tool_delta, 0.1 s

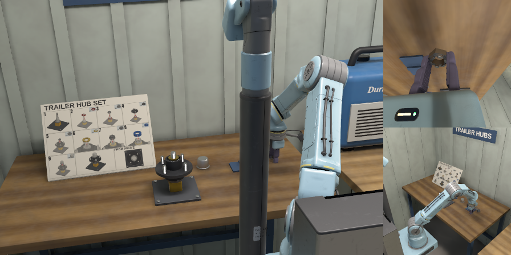R 278 710 1343, 0 100 0, 27 0 -96, 27. Base. Camera 791, -2 39 92, 100 4 0

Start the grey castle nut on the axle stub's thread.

R448498476500500498473 B500500500
